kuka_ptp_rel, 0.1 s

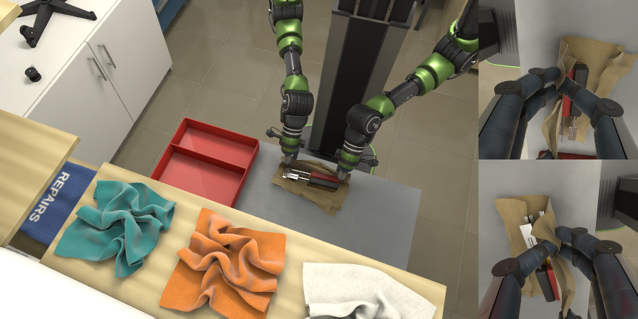R joints -25 -20 107 -16 -54 -149, 357 -109 88, -7 4 -100, -100 0 7, 0, tips 0 -7 146, 12 5 147, -12 5 148. L joints -34 -18 105 -23 -56 -137, 355 67 87, -5 -4 -100, 100 0 -5, 0, tips 0 7 147, 12 -6 148, -12 -3 148. Torso joints 796. Base. Camera 951 33 1183, -42 -24 -88, -38 92 -8

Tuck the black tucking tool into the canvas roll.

R: PTP_REL {A1 0.95, A2 1.74, A3 -1.42, A4 1.53, A5 -1.84, A6 -1.83}
L: PTP_REL {A1 1.40, A2 1.63, A3 -1.29, A4 2.32, A5 -1.62, A6 -2.53}
L: GRIP(0.2)
